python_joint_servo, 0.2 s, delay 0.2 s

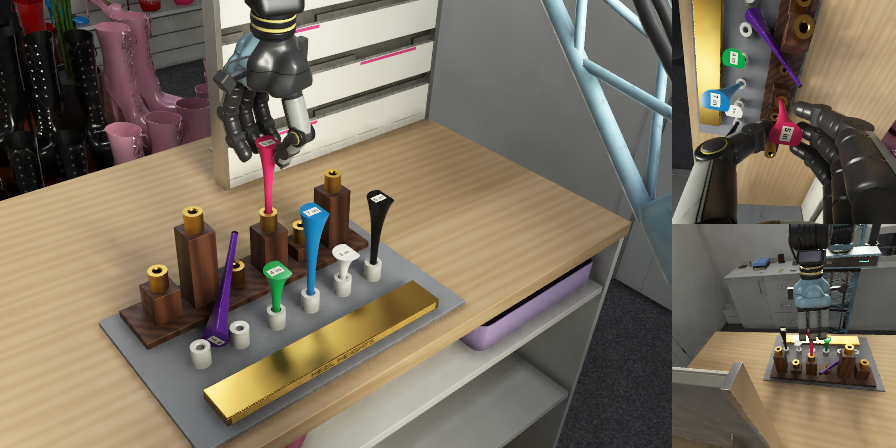R joints 5 44 3 80 -2 51 -21, 863 -46 241, 8 0 -100, 94 33 8, 27, tips 0 -25 175, 30 20 177, 0 25 179, -30 20 177. Torso joints 667. Camera 34 353 736, 70 -44 -57, -51 -86 3
arm.servo_j([0.090, 0.760, 0.047, 1.403, -0.030, 0.897, -0.372])
arm.gripper.move(0.027)
arm.move_thumb(0.000, -0.025, 0.175)
arm.move_index(0.030, 0.020, 0.177)
arm.move_middle(0.000, 0.025, 0.179)
arm.move_ring(-0.030, 0.020, 0.177)
torso.move(0.667)

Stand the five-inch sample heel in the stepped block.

arm.servo_j([0.090, 0.769, 0.046, 1.411, -0.030, 0.879, -0.371])
arm.gripper.move(0.013)
arm.move_thumb(0.000, -0.021, 0.174)
arm.move_index(0.030, 0.021, 0.177)
arm.move_middle(0.000, 0.017, 0.176)
arm.move_ring(-0.030, 0.021, 0.177)
